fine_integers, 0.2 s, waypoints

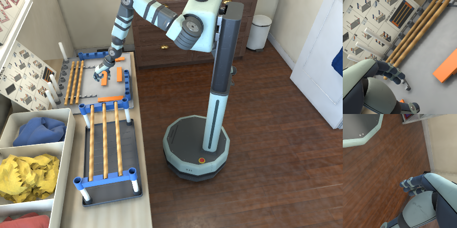R -97 -347 557, -15 -52 -84, 96 12 -25, 81, tips 13 -10 103, 18 89 104, 3 90 105, -11 90 102. L 539 228 922, -1 0 -100, -92 -40 1, 46, tips 12 -10 104, 20 -69 105, 6 -69 106, -8 -34 55. Base. Camera -133 1213 1854, 18 -65 -74, -96 -26 0
-9693,-34728,55738,17869,21772,-7639,8060,1254,-1036,10329,1775,8900,10427,331,8963,10528,-1055,8991,10218,53880,22838,92176,26222,-17182,-185,4632,1222,-993,10424,1978,-6878,10544,573,-6891,10560,-811,-3385,5549,0,0,0

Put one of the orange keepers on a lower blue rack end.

-9665,-34712,55739,17870,21774,-7622,8060,1251,-1033,10330,1776,8897,10428,329,8961,10529,-1056,8988,10219,56796,18626,90004,26232,-17194,-163,4614,1226,-982,10424,1974,-6892,10589,570,-6910,10564,-811,-3385,5559,-4,-3,0
